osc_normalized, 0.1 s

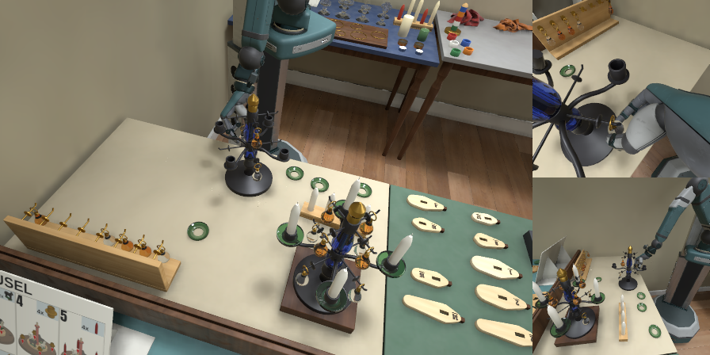R 330 -424 103, 68 -2 -73, -47 -78 -42, 13, tips 15 27 124, 15 64 126, 7 45 63. Base. Camera 954 -917 785, -48 48 -73, 64 76 8

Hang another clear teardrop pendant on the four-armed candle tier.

[-0.001, 0.000, -0.006, 0.000, 0.000, 0.000, 1.00, 0.000, 0.000, 0.000, 0.000, 0.000, 0.000, 0.000, 0.000, 0.000, 0.000, 0.000, 0.000]
